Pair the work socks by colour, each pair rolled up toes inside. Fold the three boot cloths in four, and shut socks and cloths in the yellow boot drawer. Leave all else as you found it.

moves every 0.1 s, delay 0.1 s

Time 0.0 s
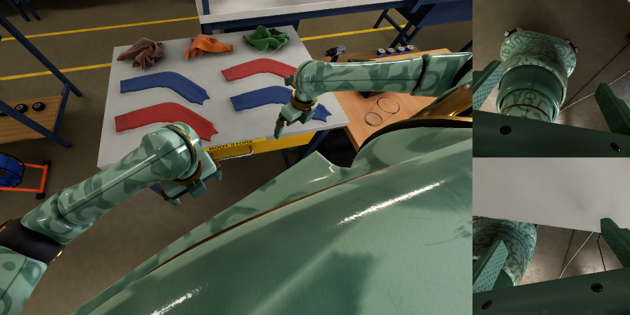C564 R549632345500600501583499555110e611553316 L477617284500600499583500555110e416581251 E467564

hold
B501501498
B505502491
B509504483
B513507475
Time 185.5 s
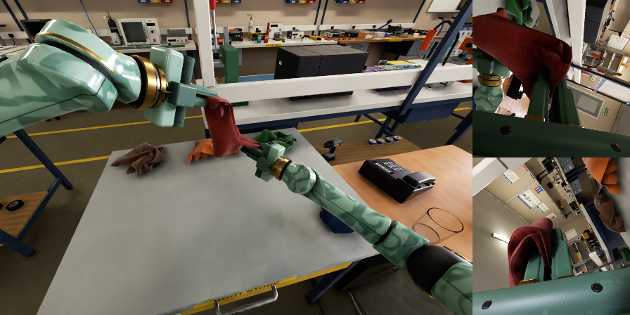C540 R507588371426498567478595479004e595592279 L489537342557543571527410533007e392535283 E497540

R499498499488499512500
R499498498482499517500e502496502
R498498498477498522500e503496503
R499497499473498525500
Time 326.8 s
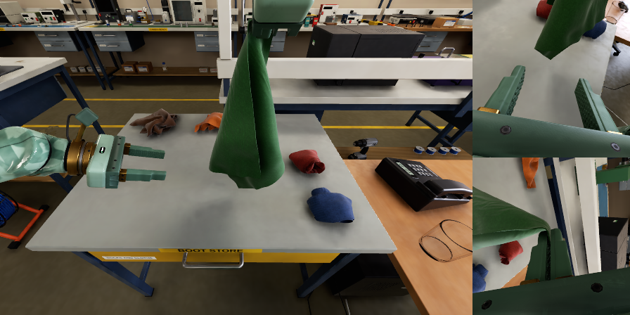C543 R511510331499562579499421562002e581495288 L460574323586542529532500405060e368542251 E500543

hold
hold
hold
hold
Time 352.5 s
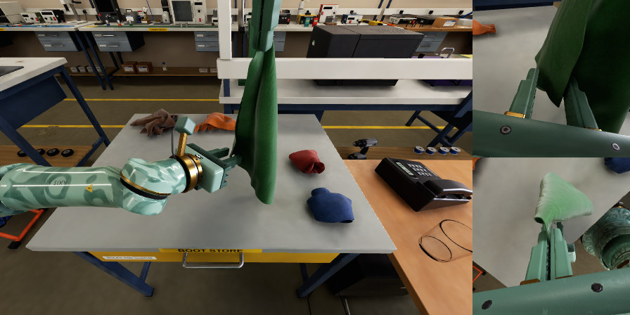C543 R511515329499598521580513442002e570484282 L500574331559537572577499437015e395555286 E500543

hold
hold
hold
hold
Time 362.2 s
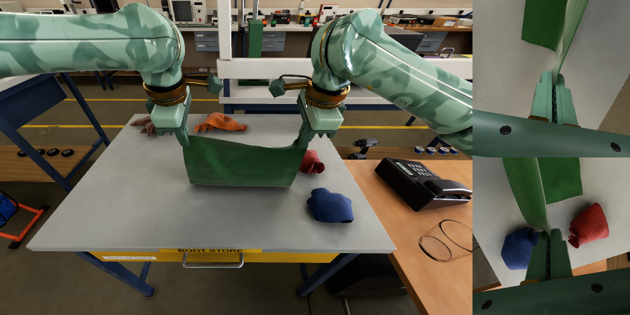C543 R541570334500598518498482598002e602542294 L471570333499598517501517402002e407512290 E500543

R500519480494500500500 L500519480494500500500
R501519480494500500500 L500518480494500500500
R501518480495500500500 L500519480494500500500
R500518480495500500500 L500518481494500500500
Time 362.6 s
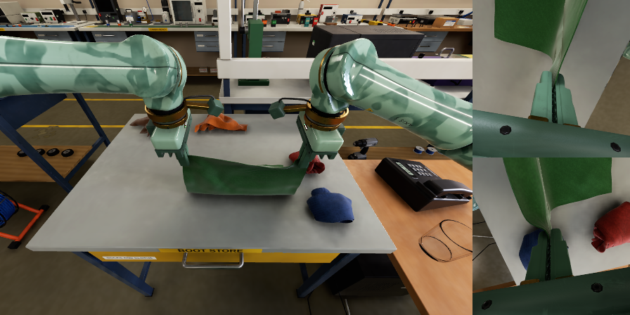C543 R541577326500599510499490599002e604544292 L471577326499599511501511401002e405514290 E500543

R500514484495500500500 L500515484495500500500
R500510489 L500510489
R500505494498500500500 L501504494499500499500
L500501498
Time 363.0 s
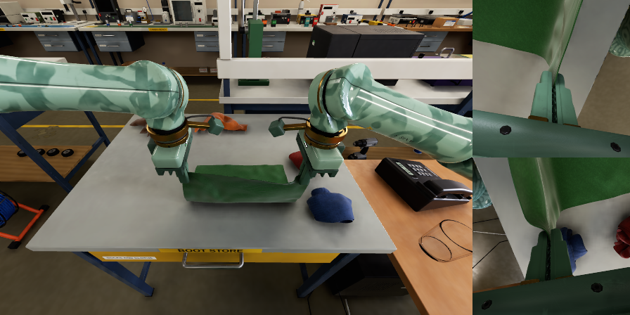C543 R541584320500600504498496600002e606547291 L471584319499600504501504400002e404517291 E500543

L500500499499500500500
hold
L500499500
hold
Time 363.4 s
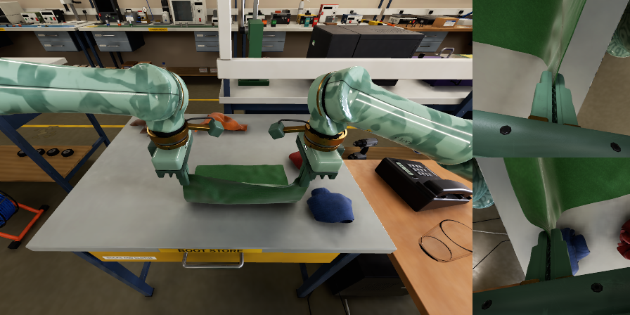C543 R541584319500600503499497600002e606548291 L471584319500600503501503400002e404517291 E500543

hold
R500500506 L500499505
R499500512 L500500512
R499501519499500500500e491507505 L499502519
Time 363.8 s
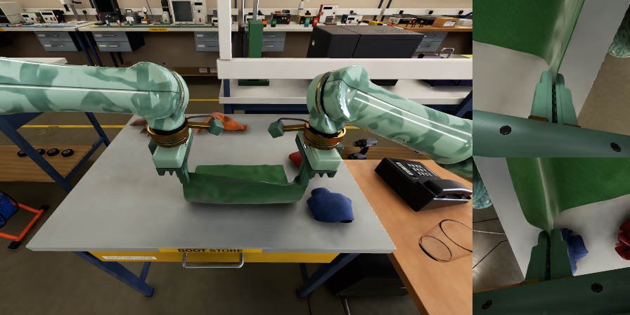C543 R541584321500600503498497600002e606548291 L471584320500600503501503400002e405518291 E500543

R499502524 L499502524499500500500
R499504525499500500500 L499503525
R500505524 L499505524499500500500
R500506524500500500500 L499506524
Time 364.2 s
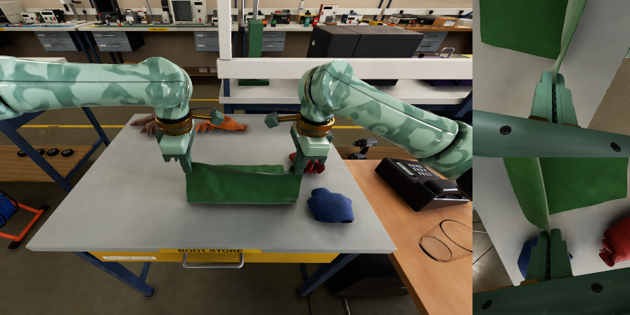C543 R541586332500600501498499600002e599551294 L470586332500600501501501400002e409521294 E500543

R499507525500500500500 L499507524500500500500
R499509524499500500500 L499508523499500500500
R500511522498500500500 L498511522498500500500
R500513521498500500500 L499514520498500500500
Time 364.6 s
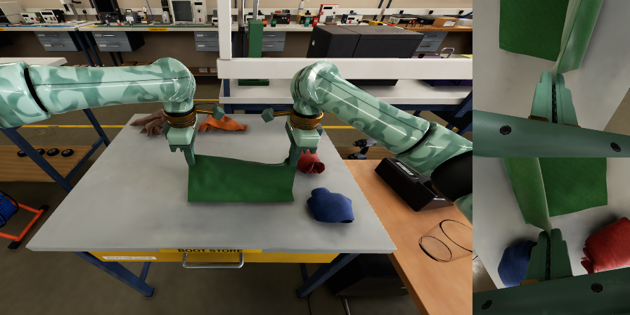C543 R540590343500600498498502600002e593553297 L470590342500600498501498400002e414526297 E500543

R500515520498500500500 L499516519498500500500
R500517518 L499517518498500500500
R499519516499500499500 L499518517498500500500
R500519515498500499500e480513503 L500519515498500500500
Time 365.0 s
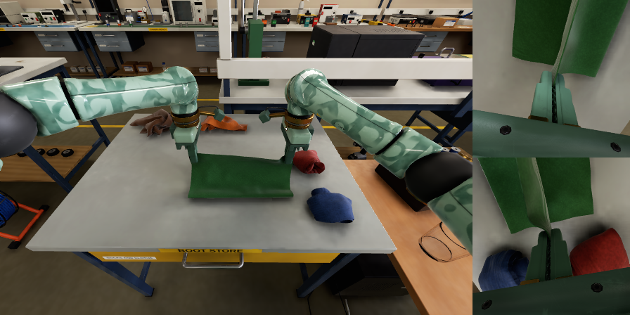C543 R540598351500600494498506600002e585557299 L469598350500600494501494400002e421533301 E500543

R500520515498500500500 L500520514498500500500
R500521514498501500500 L500521513498500500500
R500521512 L500521511
R500517508500500500500 L500517508499500500500
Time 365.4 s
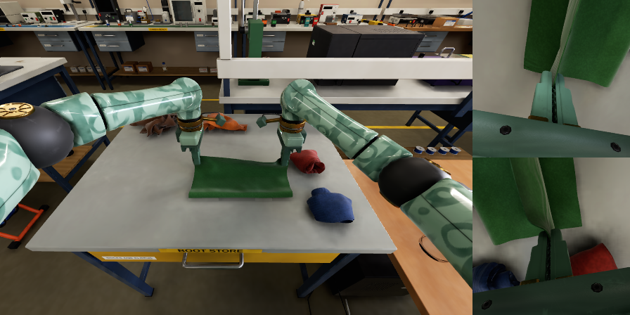C543 R540606356500600490499510600002e578560300 L469606356500600491501491400002e427538302 E500543

R500512505500500500500 L500511505
R500506502 L500505502
hold
L500500499
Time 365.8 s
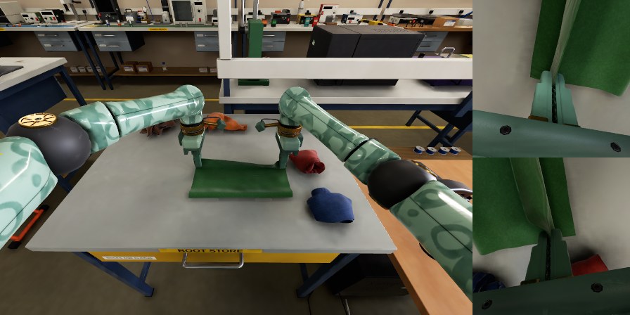C543 R540610358500600490499510600002e574562300 L469610358500599490501490401002e431542303 E500543

hold
R500500499499500500538 L500500499500500500538
hold
hold
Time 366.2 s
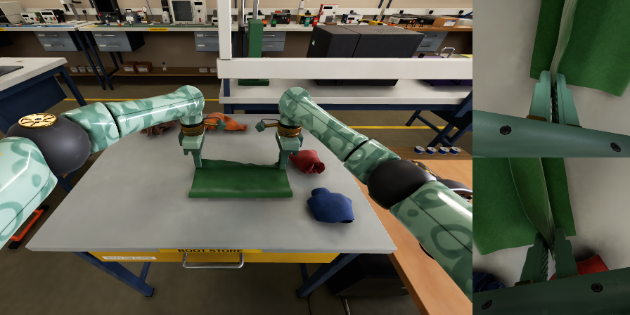C543 R540610358500599489499511599025e574562300 L469610358500600490501490400019e431542303 E500543

hold
hold
hold
hold
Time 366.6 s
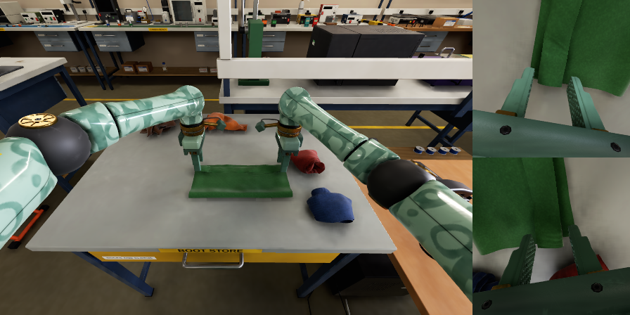C543 R540610358500599489499511599040e573562300 L469610358500599490501490401040e431542303 E500543

hold
hold
hold
R500489500502500500500 L500488501501500500497e501489501
R501479500504499500500 L500478502e500484500
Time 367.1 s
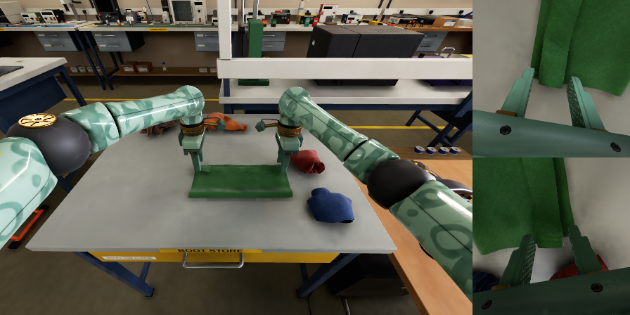C543 R540610358500599490499510599040e574562300 L469610358500599490501490401040e431541303 E500543

R501470500505499500500 L500472502502497501500
R501469499505500500500 L500474502503494501500
R503472498 L499481500502490500500
R505479496501500500500 L499489498502485500500
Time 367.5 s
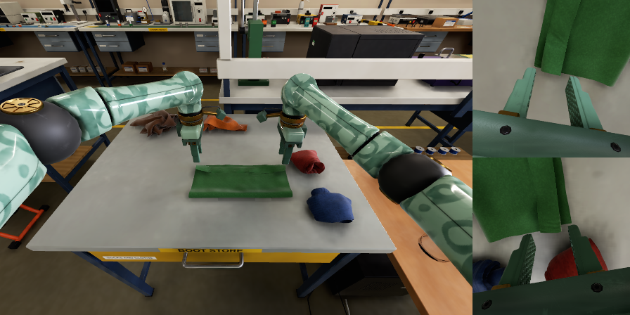C543 R541598359500600497498503600040e579557300 L469599359500600494507494400037e429535302 E500543

R507484494501500500500 L499493496501484501500
R509486492 L499494495501484501500
R511487491 L499495494501484500500
R512488491500500500500 L498495494502484500500
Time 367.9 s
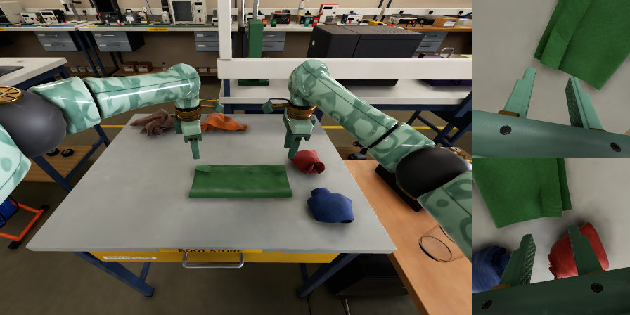C543 R544591356500600499498501600040e585554299 L469597357500600496531496405037e426531302 E500543

R513490490 L498496493501484500500
R514490489500500500500 L498497493501484500500
R514491488 L498497493501484501500
R514492488501500500500 L499498493501485501500
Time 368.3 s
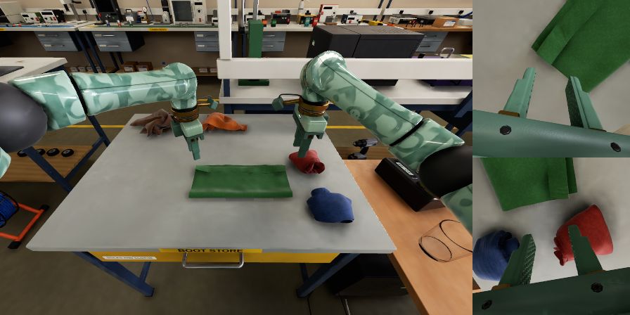C543 R549587352500600499498501600040e591552298 L468595355501600498551498414037e423529301 E500543

R514492488 L499498494502485500500e494490497
R514492488 L499498494502484500500
R514492488 L499499494501484500500
R513493488 L500500495500484500500
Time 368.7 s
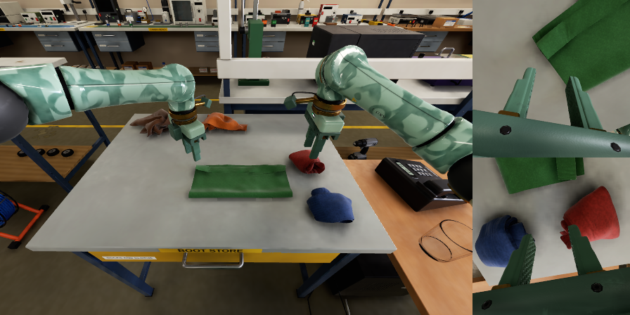C543 R556583347500600501498499600040e601550293 L468595352500600500572500431037e420524299 E500543

R513493488 L500500496499484500500
R514493487 L501501495500484500500
R515493486 L501502495500484500500
R516493486 L500502495500485500500
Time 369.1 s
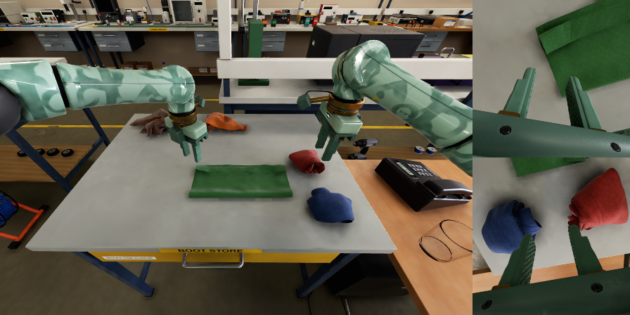C543 R562580342500600501498499600040e608547289 L468595350500600500587500450037e420522299 E500543

R516493486 L501502496500485500500
R516494485 L501503496500484500500
R517495485 L501504495500484500500
R517495484 L501504495500484499500
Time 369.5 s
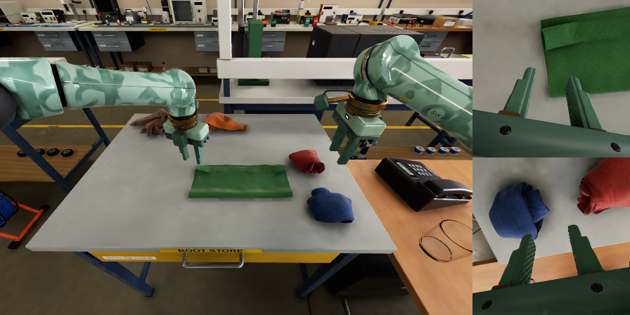C543 R569578336500600501498499600040e616545283 L468597349499600500596501472037e420521298 E500543

R518495483 L501504496500484499500e502494499
R517496484 L501505496500485500500e503494499
R514497487 L501504497500488500500e501499500
R510498491 L500503498500492500500e498503500
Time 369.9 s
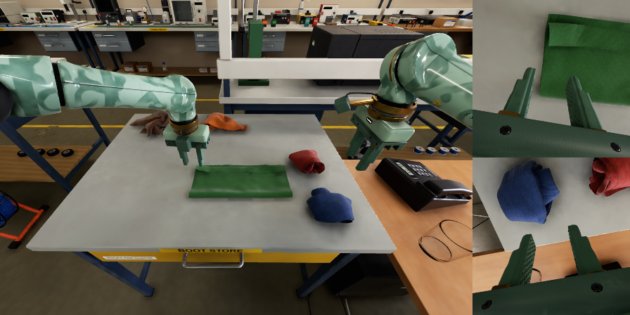C543 R576576330500600501498499600040e621544278 L468599347500600500600500493037e421520298 E500543

L500501499500496500500
R501499498
hold
hold
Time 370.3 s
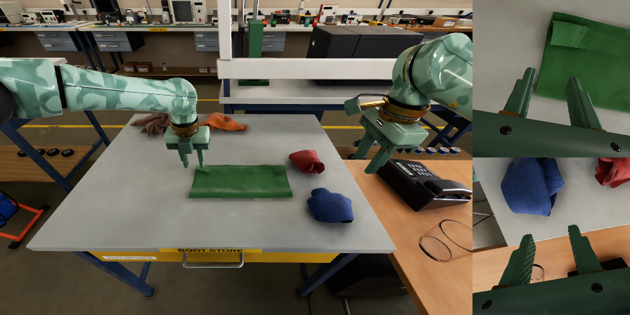C543 R578576327500600500498500600040e623544275 L469600347500600500600500501037e421520299 E500543

L500501497504500500475
L501503495508500500500
L501505494511500500500
L502507495514500500500
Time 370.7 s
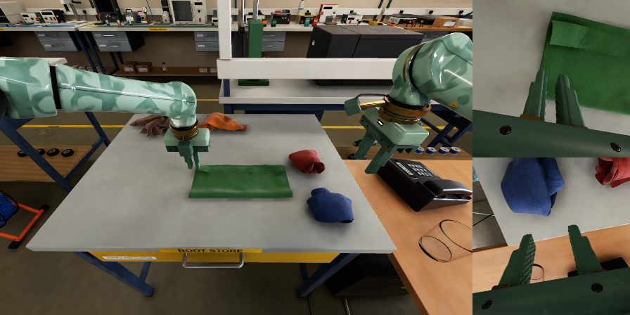C543 R578576327500600500498500600040e623544275 L469601346499600508600500501012e418519297 E500543

L502507497515500500500
L502507498515500500500e492499497
L502507499515500500500e492506499
L502508501514500500500e493509500
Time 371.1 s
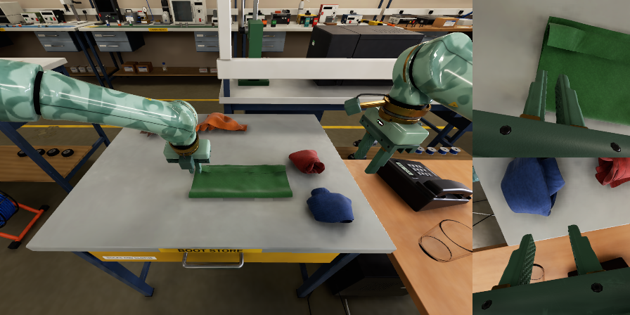C543 R578576327500600500498500600040e623544275 L470604345499596527600501501012e415517296 E500543

L502508502513500499500
R500500499 L502509503512500499500e496514502
L501511505508500500500e497518503
L501511507e499516503
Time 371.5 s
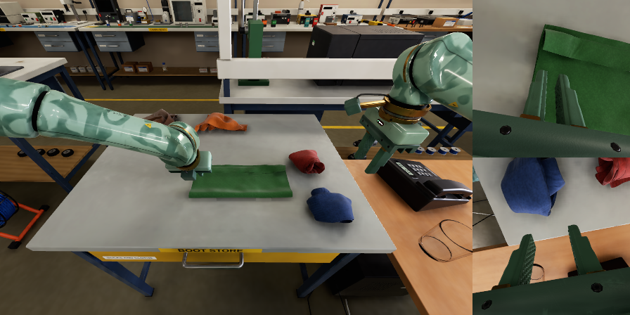C543 R578576327500600500498500600040e623544275 L471608346500589545600500501012e413522296 E500543

L501509509
L501508511
L500504514
L499501515
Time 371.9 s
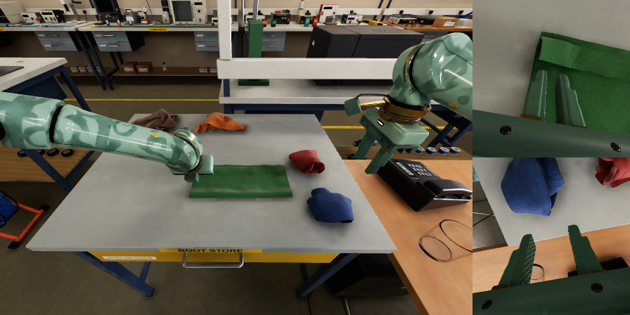C543 R578576327500600500498500600040e623544275 L471613350499588547600500501012e414528298 E500543

L500499515
L500499514
L500499514
L500499514
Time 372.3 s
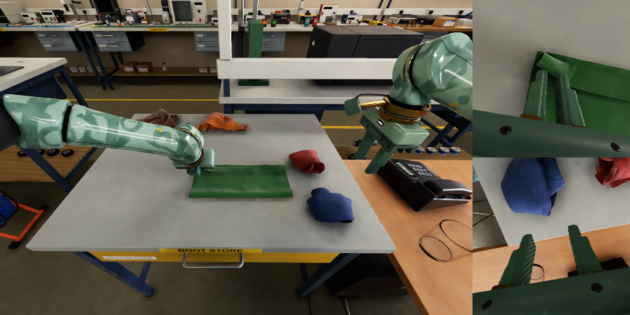C543 R578576327500600500498500600040e623544275 L471613357499588547600500501012e416530299 E500543

L500499514
L500498515
L500498515
L500497514
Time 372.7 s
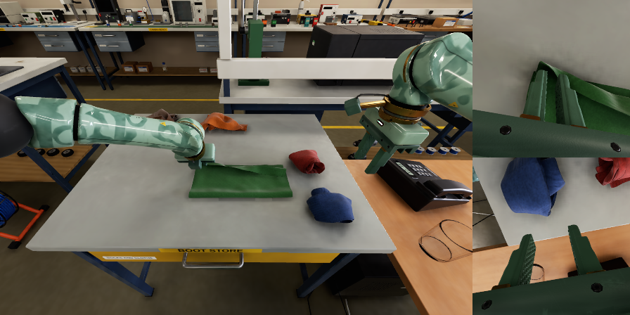C543 R578576327500600500498500600040e623544275 L471612364499588547600500501012e419532300 E500543

L499493511500500500500
L500489507
L500486504
L500485502
